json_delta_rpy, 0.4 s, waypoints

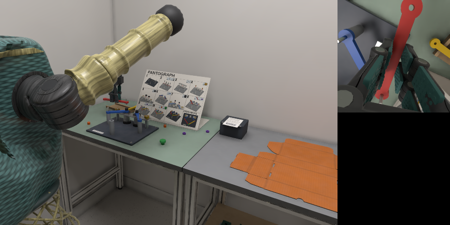R 704 45 132, 0 0 -100, 100 8 0, 15. Base. Camera -447 -785 563, 86 37 -34, 41 -91 3

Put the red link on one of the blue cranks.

{"arm": {"position": {"x": -95.4, "y": -41.3, "z": 24.8}, "rotation": {"roll": -0.6, "pitch": 0.4, "yaw": -38.0}, "grip": 0.00}, "base": {"forward": -0.1, "left": 0.0, "turn_left": 0.0}}
